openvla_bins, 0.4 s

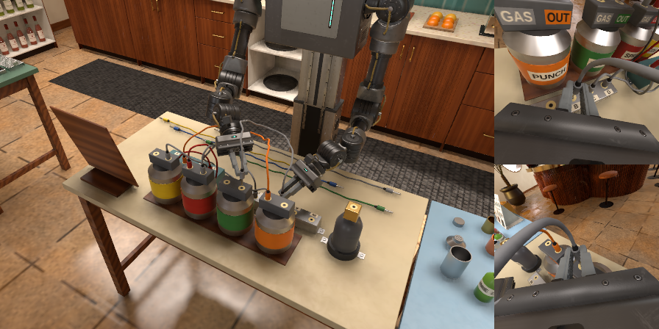R -17 19 1062, 24 86 -44, -96 16 -21, 14. L 124 99 1195, -76 65 2, -46 -56 69, 14. Base. Camera 935, 0 -77 -63

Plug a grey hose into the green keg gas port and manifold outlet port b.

128 128 128 128 128 127 0 128 128 128 128 128 128 0 128 128 128
